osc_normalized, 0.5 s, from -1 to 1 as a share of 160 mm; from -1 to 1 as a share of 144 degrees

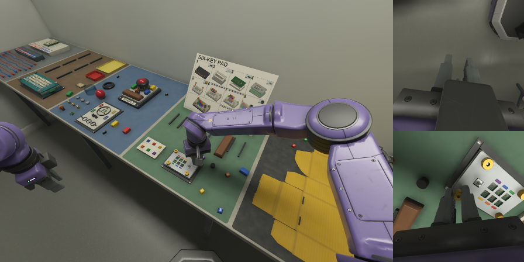R 487 9 50, 0 0 -100, -27 96 0, 15. L 333 440 152, 0 0 -100, -76 -65 0, 24. Base. Camera 128 2 638, 66 1 -75, 2 -100 0

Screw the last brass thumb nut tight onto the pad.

[0.002, 0.003, -0.029, 0.000, 0.000, 0.000, 0.80, 0.000, 0.000, 0.000, 0.000, 0.000, 0.000, 0.50, 0.000, 0.000, 0.000]
